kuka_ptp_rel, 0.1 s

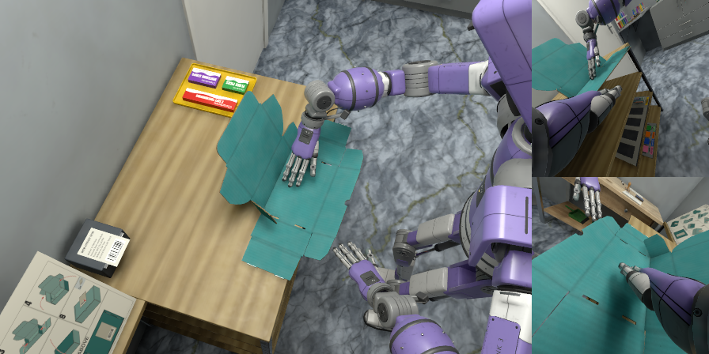R joints 52 29 -44 83 66 -76 -48, 465 -115 867, -5 -15 -99, 19 97 -16, 29, tips 55 104 75, 27 143 97, 6 153 102, -18 145 98. L joints 3 78 -46 129 22 -18 21, 238 202 843, 5 -6 -100, -64 76 -8, 28, tips 55 -104 74, 27 -144 96, 4 -150 106, -17 -145 98. Torso joints 510. Base. Camera 379 555 1994, 15 -45 -88, -96 -29 -2

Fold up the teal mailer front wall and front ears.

R: PTP_REL {A1 -0.11, A2 0.06, A3 0.00, A4 0.02, A5 -0.02, A6 0.10, A7 -0.06}
R: GRIP(14.2)
L: PTP_REL {A1 0.27, A2 -3.65, A3 -0.40, A4 -0.44, A5 -1.57, A6 -1.58, A7 -0.83}
